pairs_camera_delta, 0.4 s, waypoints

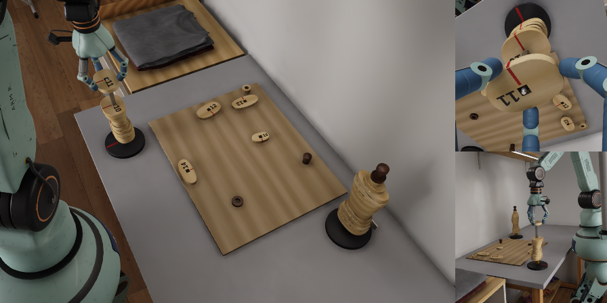R -312 -192 1010, 0 60 80, 48 -70 53, 61, tips 0 -39 147, 33 19 147, -32 18 146. Base. Camera 961, 2 -60 -80

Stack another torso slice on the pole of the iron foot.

position x=-1 y=+30 z=+40 rotation rx=-1.5 ry=-0.7 rz=+1.4 grip=-15 thumb thumb_x=+0 thumb_y=+5 thumb_z=-1 index index_x=-3 index_y=-3 index_z=-1 middle middle_x=+6 middle_y=-5 middle_z=-2 | base forward=+0 left=+0 turn_left=+0.0
